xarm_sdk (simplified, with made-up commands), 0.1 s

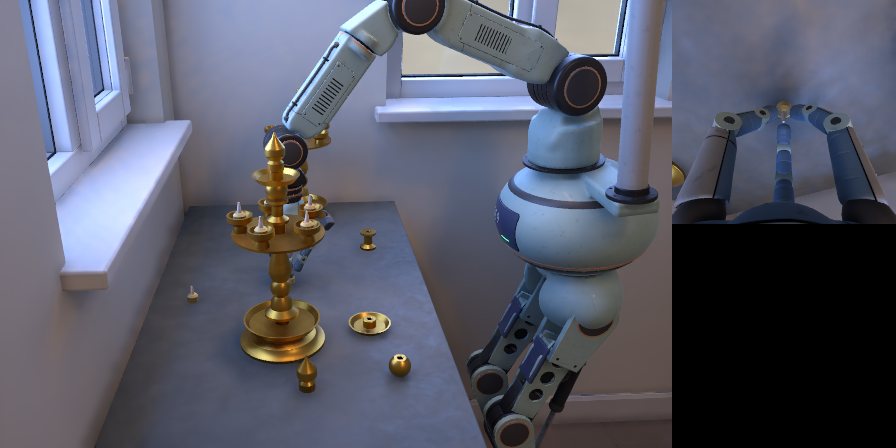R 556 120 36, 0 -1 -100, 89 46 0, 17, tips 0 -17 147, 14 8 147, -15 8 147. Base. Camera 525 1345 648, -5 -92 -39, -100 5 -1
arm.set_servo_cartesian([555.8, 119.7, 36.3, -179.7, 0.4, 117.5])
arm.set_gripper_position(103)
arm.move_thumb(0.0, -16.5, 146.6)
arm.move_index(14.3, 8.1, 146.9)
arm.move_middle(-14.7, 8.2, 147.0)
base.move(0.0, 0.0, 0.0)

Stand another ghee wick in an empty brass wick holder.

arm.set_servo_cartesian([554.9, 119.7, 30.6, -179.8, 0.4, 117.5])
arm.move_thumb(0.0, -16.2, 146.6)
arm.move_index(14.5, 8.1, 146.8)
arm.move_middle(-14.3, 7.9, 147.0)
base.move(-0.1, 0.0, 0.0)
